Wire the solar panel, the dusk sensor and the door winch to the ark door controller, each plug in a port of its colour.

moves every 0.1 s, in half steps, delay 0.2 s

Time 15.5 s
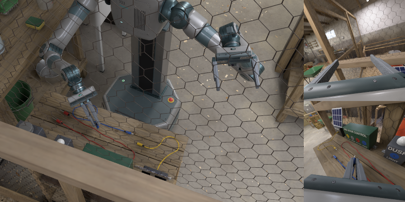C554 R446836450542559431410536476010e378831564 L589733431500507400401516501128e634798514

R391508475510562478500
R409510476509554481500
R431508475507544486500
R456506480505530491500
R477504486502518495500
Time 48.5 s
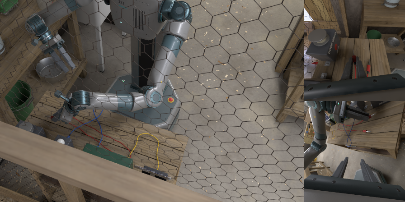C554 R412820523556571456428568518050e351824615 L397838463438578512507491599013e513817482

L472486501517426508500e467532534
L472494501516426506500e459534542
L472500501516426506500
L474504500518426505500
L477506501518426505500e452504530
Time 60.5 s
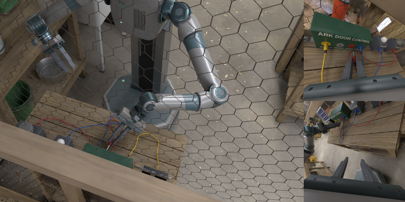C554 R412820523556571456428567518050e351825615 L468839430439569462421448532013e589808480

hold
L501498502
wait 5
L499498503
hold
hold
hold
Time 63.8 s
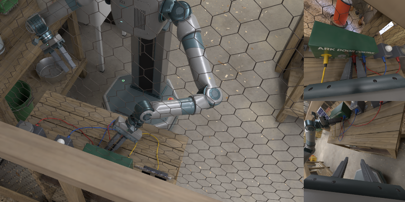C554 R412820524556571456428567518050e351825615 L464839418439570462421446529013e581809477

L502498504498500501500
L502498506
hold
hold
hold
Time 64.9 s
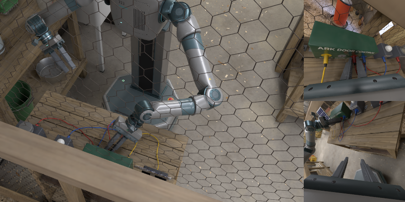C554 R412820523556571456428567518050e351825615 L464839418439569462421446529026e582809478

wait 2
L504490505
L513480510500500500509e509482496
L525458518e521474498
L539436525500500500514e535466500
L550412535e546456502
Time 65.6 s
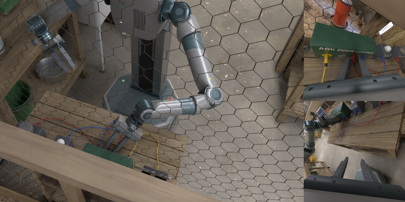C554 R412820523556571456428568518050e351825615 L465837419439569461421447529035e583808478

L560396539500500500504
L565390544
L564392542
L552412534
L537434525
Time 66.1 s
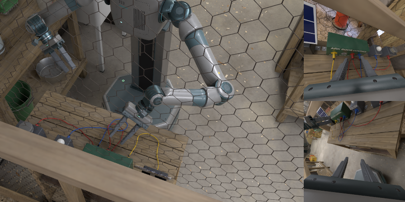C554 R412820523556571456428568518050e351825615 L478816427439569461421447529050e595797478

L520464515
hold
hold
hold
hold
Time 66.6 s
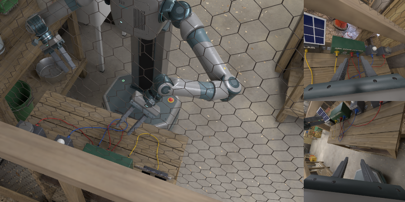C554 R412820523556571456428567518050e351825615 L482808430439569461421447529050e599792479

hold
hold
hold
hold
hold
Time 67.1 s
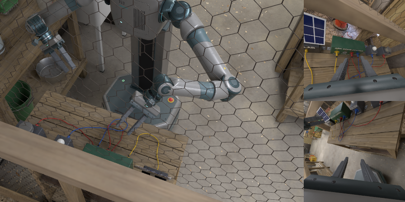C554 R412820523556571456428567518050e351825615 L482808430439569462421447529050e599792479

hold
hold
hold
hold
hold
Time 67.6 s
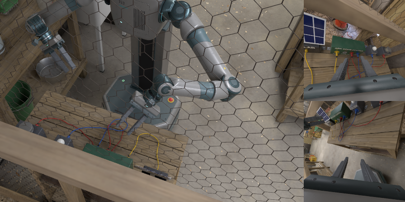C554 R412820523556571456428567518050e351825615 L482808430439569462421447529050e599792479

done
